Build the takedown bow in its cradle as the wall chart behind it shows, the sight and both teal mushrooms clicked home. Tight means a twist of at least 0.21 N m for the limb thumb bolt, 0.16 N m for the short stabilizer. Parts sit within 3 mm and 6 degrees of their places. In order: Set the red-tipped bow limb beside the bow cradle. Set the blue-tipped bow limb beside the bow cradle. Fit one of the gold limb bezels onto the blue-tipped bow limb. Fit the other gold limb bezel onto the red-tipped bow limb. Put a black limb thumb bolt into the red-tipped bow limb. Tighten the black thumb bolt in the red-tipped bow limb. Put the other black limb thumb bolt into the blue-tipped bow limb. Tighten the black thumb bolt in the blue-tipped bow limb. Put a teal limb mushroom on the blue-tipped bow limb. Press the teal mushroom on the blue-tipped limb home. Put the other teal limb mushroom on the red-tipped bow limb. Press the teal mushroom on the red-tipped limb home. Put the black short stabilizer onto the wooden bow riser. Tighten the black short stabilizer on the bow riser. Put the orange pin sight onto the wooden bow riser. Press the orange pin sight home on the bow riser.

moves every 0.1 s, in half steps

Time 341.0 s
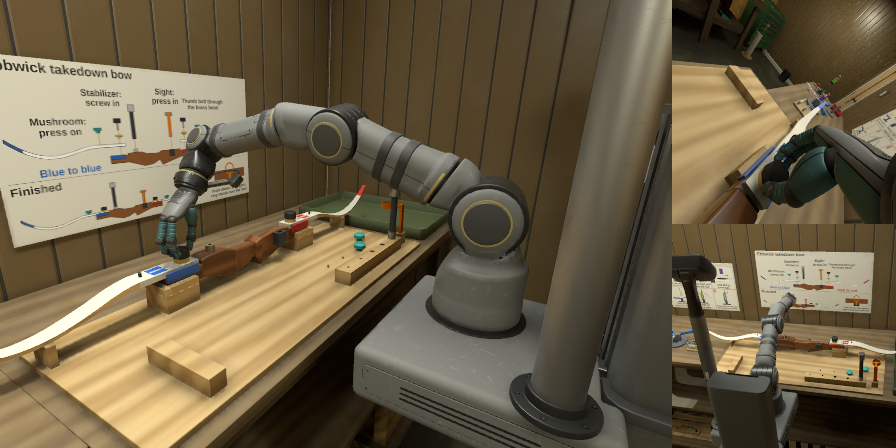C517 R426566423500600500463500407025t513520604i520557605m505558605e501509411

R502500502500514500500t502526491i498485495m499485494
R502500502500538500500
R500500502500572500500
R500500502500604500500e547398444
R500500502500628500500
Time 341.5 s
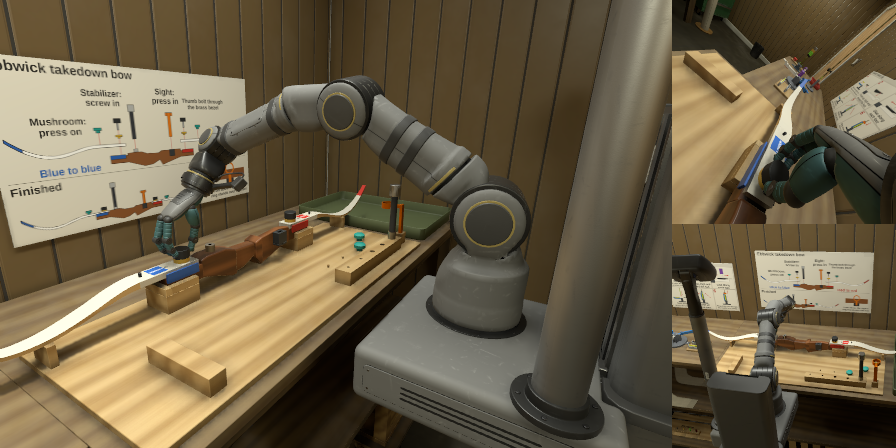C517 R426566423500600500430500429024t513520604i520556605m504557605e505498407

R502500502500640500500
R502502502500644500500
R504504504500646498500
R504504504500646498500e507484372
R504506504500646500500
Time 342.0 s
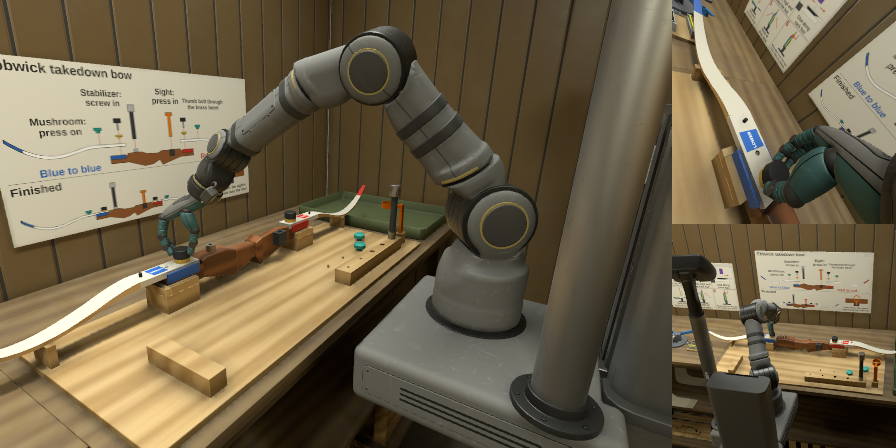C517 R426566423501600499402502521024t513521604i521556605m504558605e513485389

R504504504502644500500
R502502504504644500500
R502500502504644500500
R500500502504646498500e441660413
R500500502504646498500
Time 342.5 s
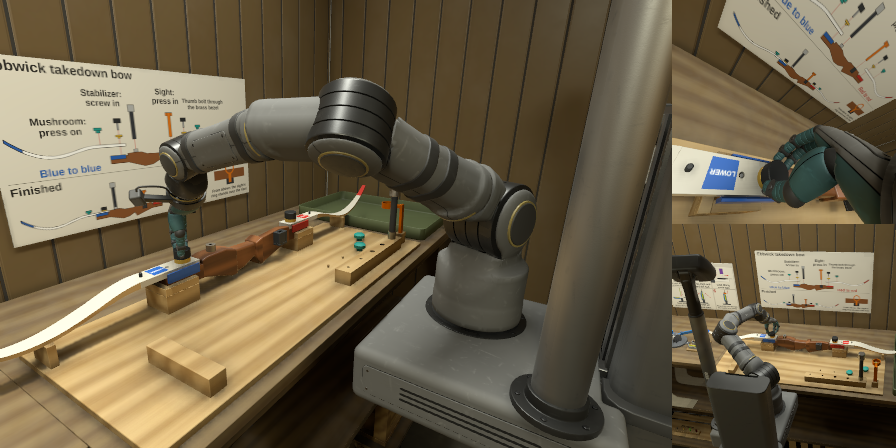C517 R426566424499600498465502594024t514520604i521556605m504557605e504504360

R500500500504646496500
R502502500504636496500t500514497i499493499m501493498
R504502500502616496500t501500500i500501500m500499500
Rt502499500i500501500m500500499
R506502500500512498500t502499500i500502500m499501500
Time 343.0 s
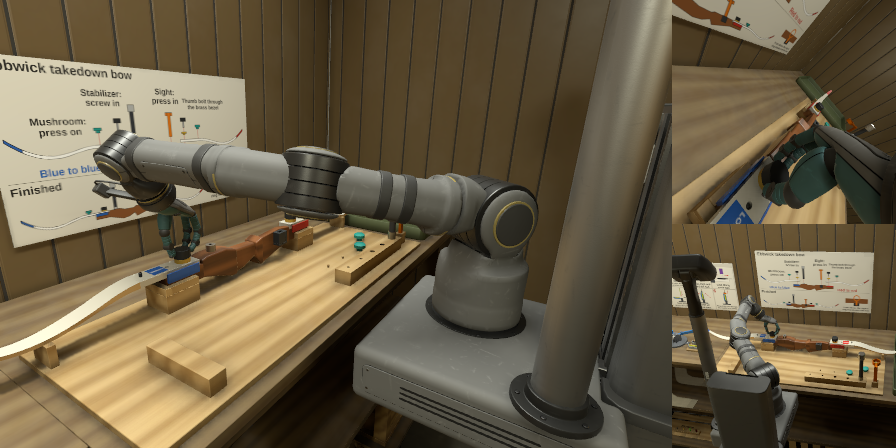C517 R425566424499600500542500591028t513518605i521558605m504559605e493522375

R504502498500452498500t502499500i500502500m500501500
R504500498500402500500t501498500i500503500m500502500e546452384
R504500498500374500500t501497500i500504500m500503500
R504500502502358500500m500503499
R506500502502354500500i500501500
